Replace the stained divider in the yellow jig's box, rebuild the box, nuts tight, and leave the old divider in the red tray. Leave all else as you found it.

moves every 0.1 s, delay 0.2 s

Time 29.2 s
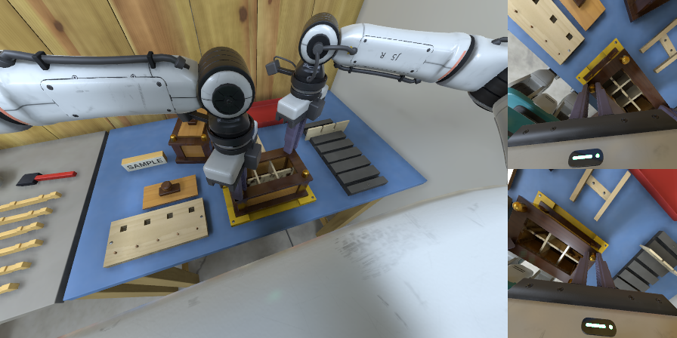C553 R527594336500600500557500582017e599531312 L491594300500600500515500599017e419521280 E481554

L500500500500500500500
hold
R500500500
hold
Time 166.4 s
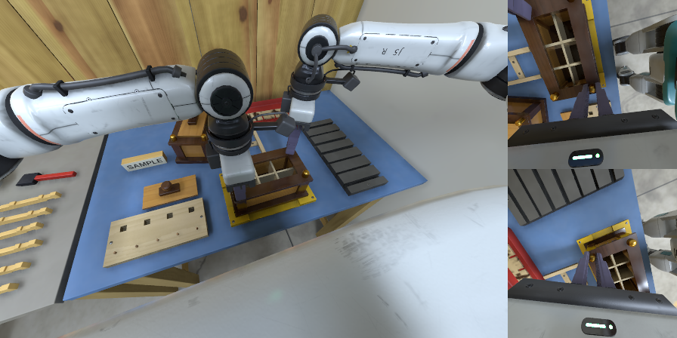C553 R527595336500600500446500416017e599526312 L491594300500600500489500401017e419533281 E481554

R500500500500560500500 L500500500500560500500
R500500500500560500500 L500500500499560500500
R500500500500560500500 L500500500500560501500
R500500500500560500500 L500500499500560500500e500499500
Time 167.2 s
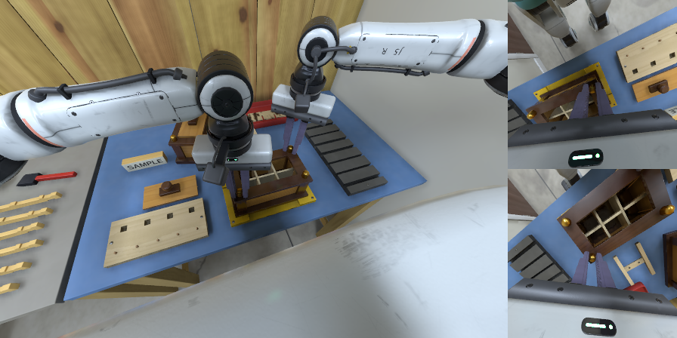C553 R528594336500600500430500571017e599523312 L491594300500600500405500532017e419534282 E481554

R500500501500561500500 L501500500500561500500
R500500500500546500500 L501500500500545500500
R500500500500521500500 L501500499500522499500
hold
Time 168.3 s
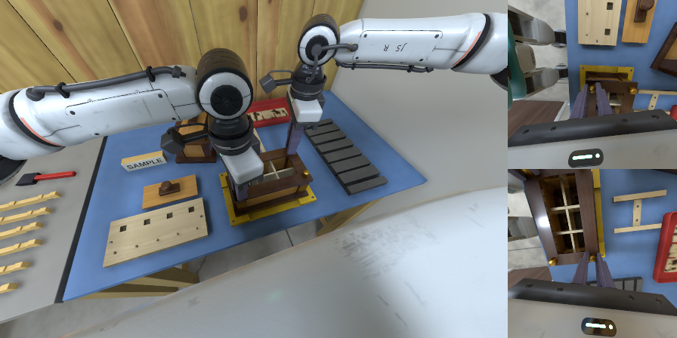C553 R527594336500600500496500600017e598522312 L491594300500600500453500588017e419534281 E481554

R500498499500498500500 L500498500500498500500
R500491499500490500500 L500489500500491500500
R501483500500480500520 L498479501500483500526
R504474499500470500500e504490496 L491476502500478500500
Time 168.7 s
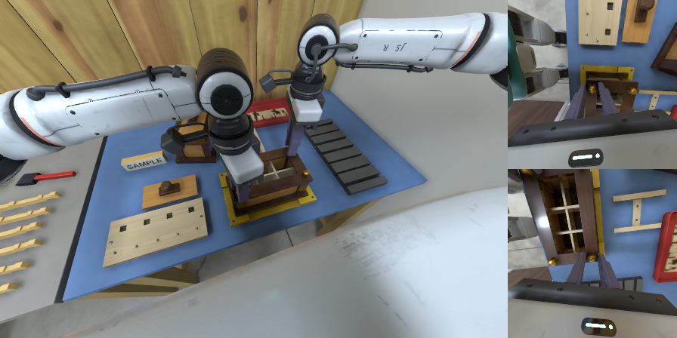C553 R528593336500600500490500600030e598522312 L491592300500600500448500586030e419533281 E481554

R510471496500461500500e510490492 L481480505500473500500
R523475490500453500500e521497485 L465493509500465500500
R535483486500448500500e531504478 L451506513500458500500
R542490484500446500500 L444515515499454500500
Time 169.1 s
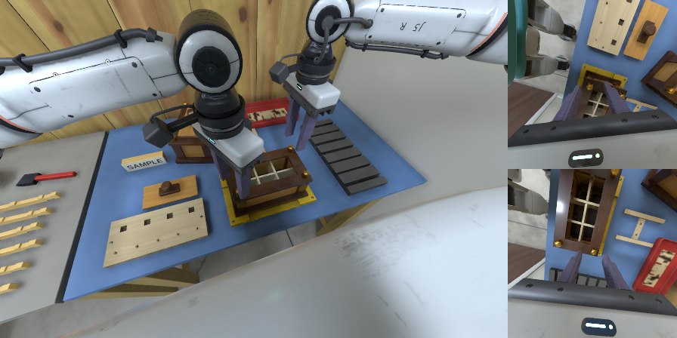C553 R533582334500600500439500579050e603519308 L483585302500600500418500557056e412529279 E481554

R543494483500445500500 L443519515499452501500
R543498483500446499500 L444523515500451501500
R539501485500451499500 L446524514500452501500e471509476
R529502488499463499500 L447525513500454500500
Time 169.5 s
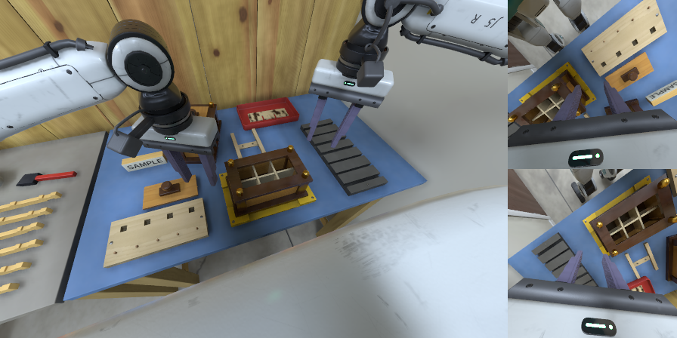C553 R551579327499600501401499510050e618525294 L459593309500600500401500489056e395534269 E481554

R519501492499476499500 L452523513500457501500
R509500497500488499500 L463519510500467501500
L476512507501479501500
L489506503501490501500
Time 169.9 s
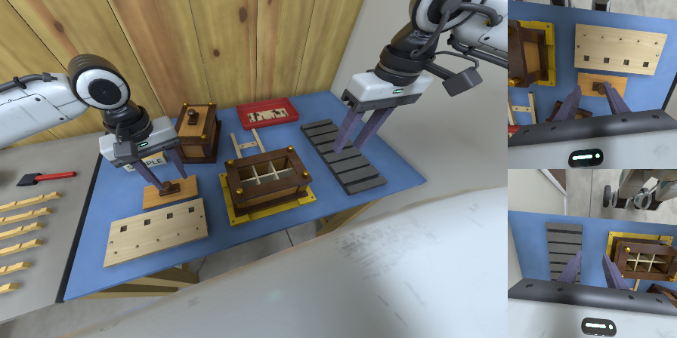C553 R560579323500600500404500472050e624528287 L440602314500600499423500437056e387538260 E481554

R500501500 L497501501500497500500
hold
hold
hold
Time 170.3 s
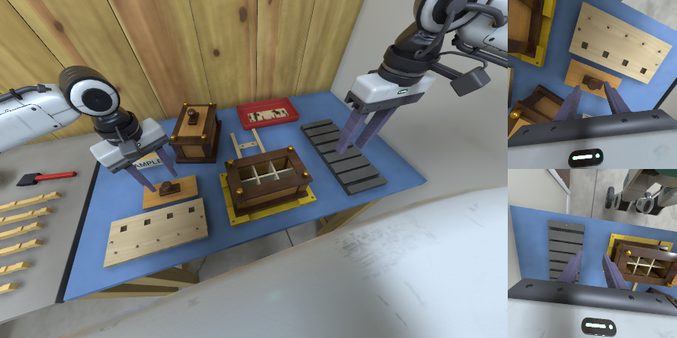C553 R560579323500600500404500471050e624528287 L436604315500600500432500426056e386539259 E481554

hold
L501500500
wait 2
L500501500
L500509500
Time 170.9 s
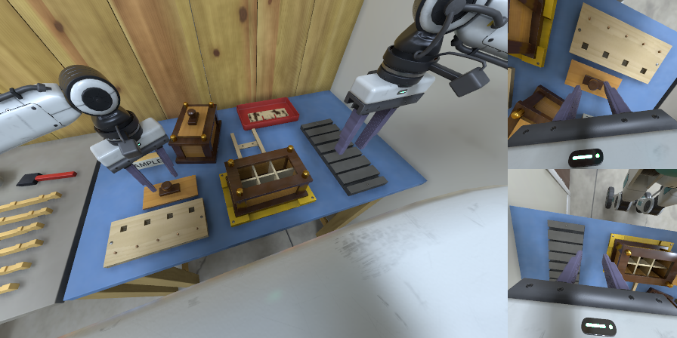C553 R560579323500600500404500471050e624528287 L436604315500600500432500427056e386539259 E481554

L499518499
L499521499
L499519500
L501512500
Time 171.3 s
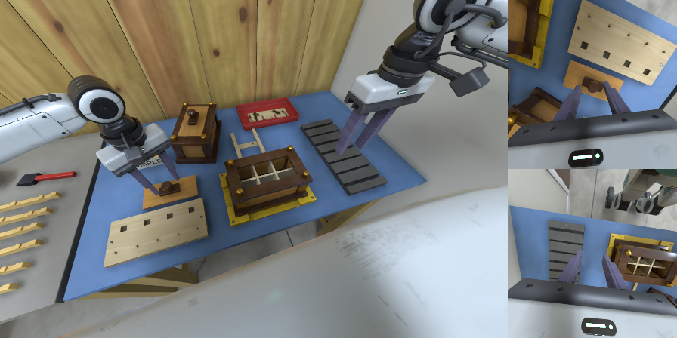C553 R560579323500600500404500471050e624528287 L436610315500600500432500427056e386542259 E481554

hold
L500500500
L500500500500500500460
L500500500500500500460
L500500500500500500460
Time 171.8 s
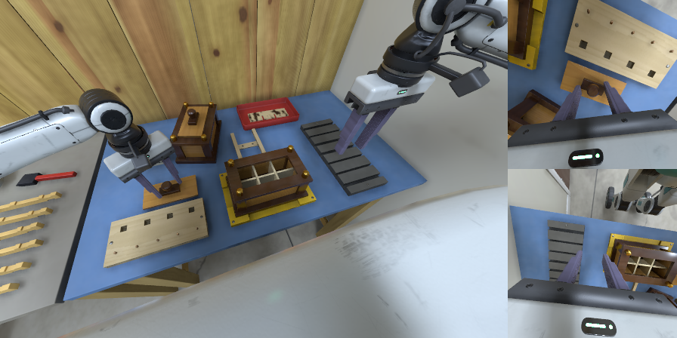C553 R560579323500600500404500471050e624528287 L436613315500600500432500427056e386544259 E481554

hold
L500500500500500500461
hold
hold
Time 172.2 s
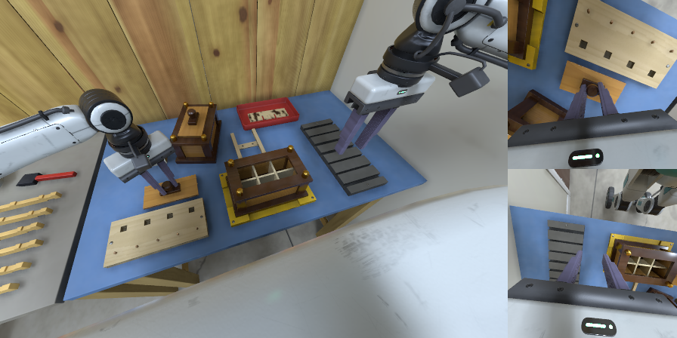C553 R560579323500600500404500471050e624528287 L436613315500600500432500427027e386544259 E481554

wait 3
L500489500
L501477500e499486501
L505464501
L511456501
L524452501
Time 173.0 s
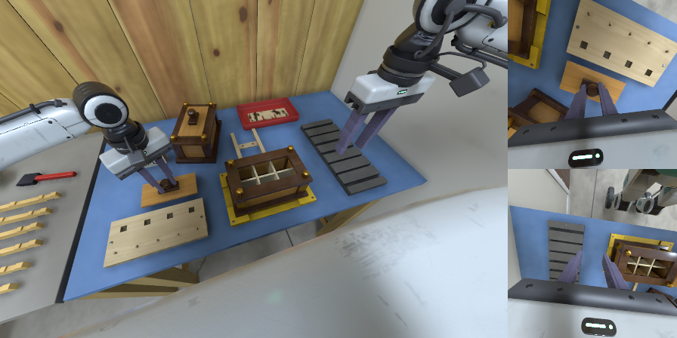C553 R560579323500600500404500471050e624528287 L436607315500600500432500427027e386539259 E481554

L536454501
L546460502
L551466503e535478527
L555472503e539480526
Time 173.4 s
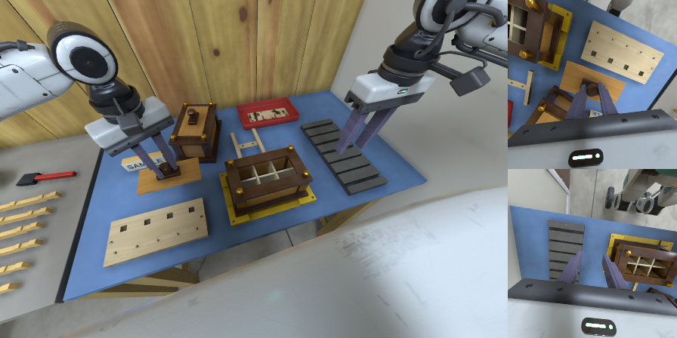C553 R560579323500600500404500471050e624528287 L448587315500600500432500427027e394530268 E481554

L557477503e542484524
L559483503e545488522
L560487503e548488519
L560492503e551491516
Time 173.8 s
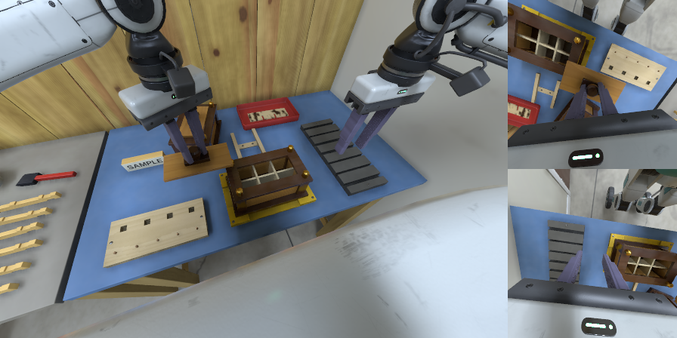C553 R560579323500600500404500471050e624528287 L472575316500600499432499427027e413522278 E481554

L560497503e551494512
L556506502
L548515502
L530520502
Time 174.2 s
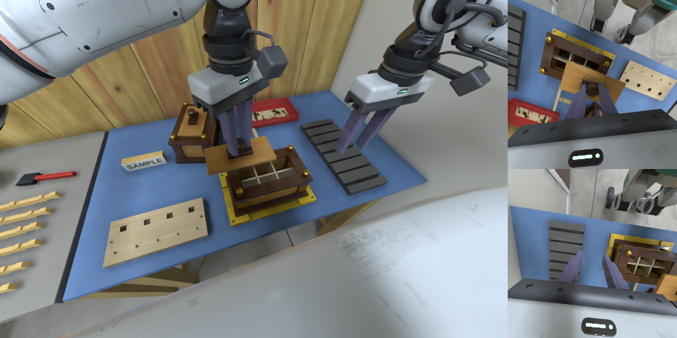C553 R560579323500600500404500471050e624528287 L498573317500600499432499427027e436520284 E481554

L512520502
L502513501
hold
hold
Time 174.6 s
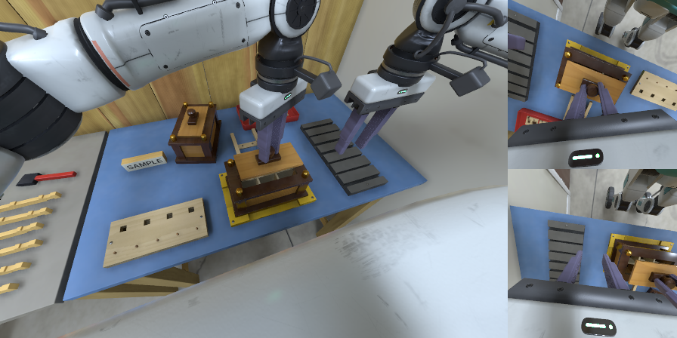C553 R560579323500600500404500471050e624528287 L509581318500600500432500427027e443524285 E481554

hold
hold
hold
L499500500
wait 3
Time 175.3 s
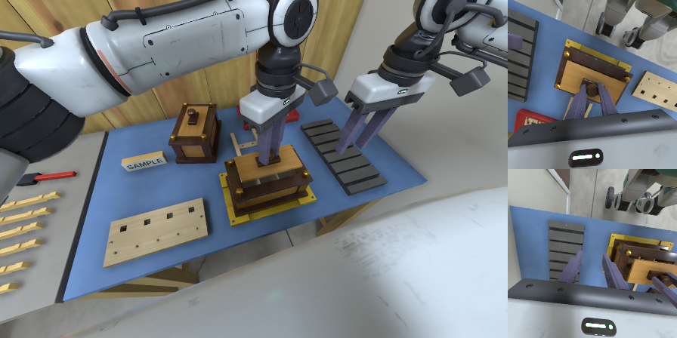C553 R560579323500600500404500471050e624528287 L509582318500600500432500427027e442524285 E481554

L500504500
L501509499
L501512499
L500512500
L500512500
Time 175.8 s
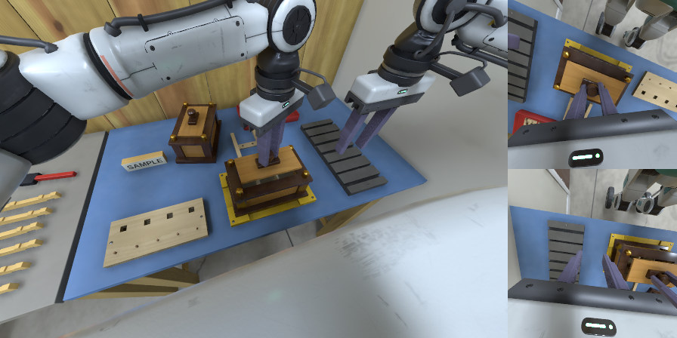C553 R560579323500600500404500471050e624528287 L509584318500600500432500427027e442526285 E481554

L500510500
L500506500
hold
hold
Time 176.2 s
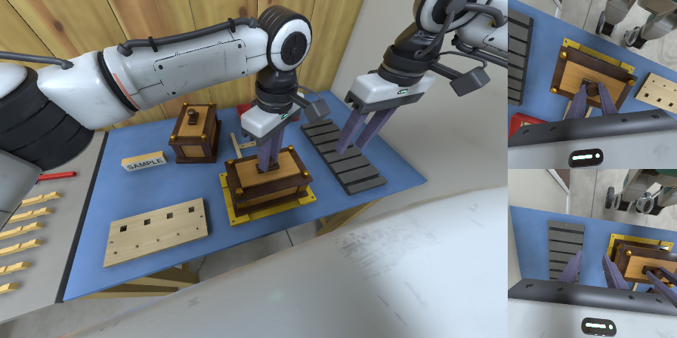C553 R560579323500600500404500471050e624528287 L509589318500600500432500427027e442528285 E481554

L500500500500500500529
hold
hold
hold
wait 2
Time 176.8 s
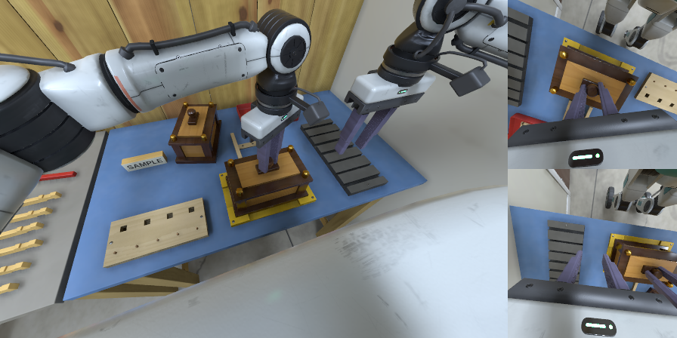C553 R560579323500600500404500471050e624528287 L509589318500600500432500427056e442528285 E481554

L500499500
L500491500
L499481500500500500514e501487499
L497473498e499482498
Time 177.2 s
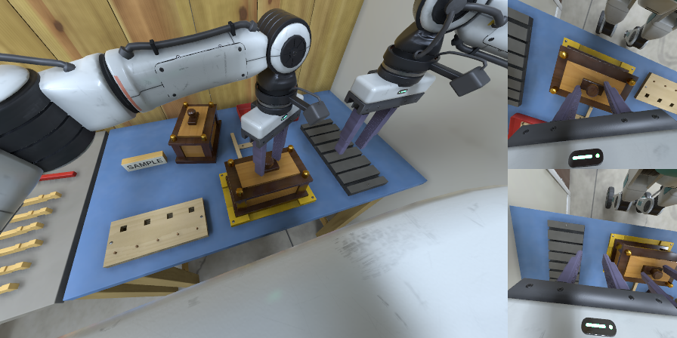C553 R560579323500600500404500471050e624528287 L509588318500600500432500427056e442528285 E481554

L492468495
L480466486
L468467479
L462473476e459480489
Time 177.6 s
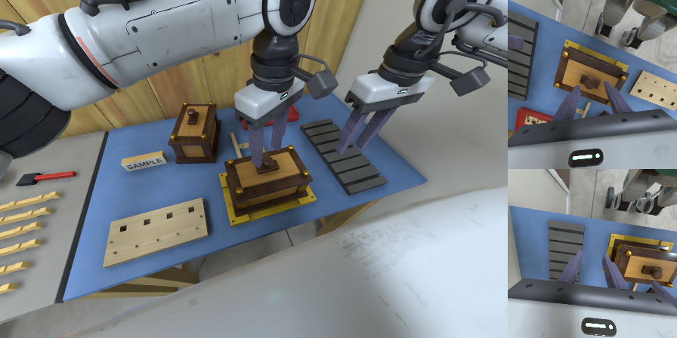C553 R560579323500600500404500471050e624528287 L505574315500600500432500427070e437520284 E481554

L463479475e459477485
L471486480
L480492486
R500500500 L490497493
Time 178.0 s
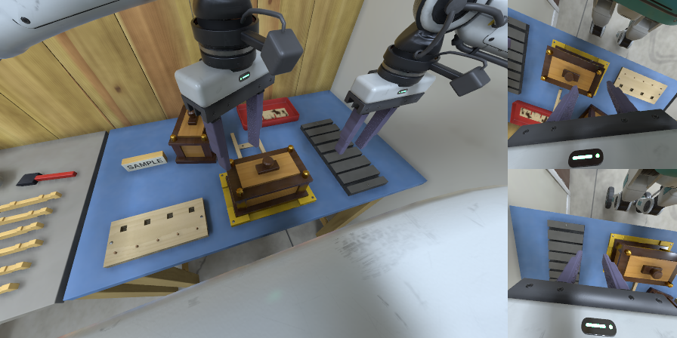C553 R560579323500600500404500471050e624528287 L489565305501600501432501427070e421513279 E481554

L497499498
hold
hold
hold
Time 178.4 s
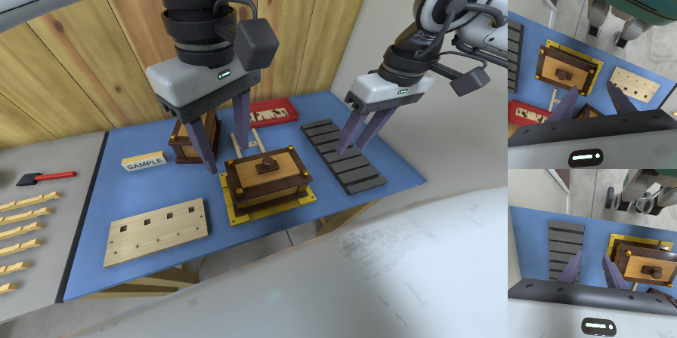C553 R560579323500600500404500471050e624528287 L488564303500600500432500427070e419513278 E481554

hold
hold
hold
hold
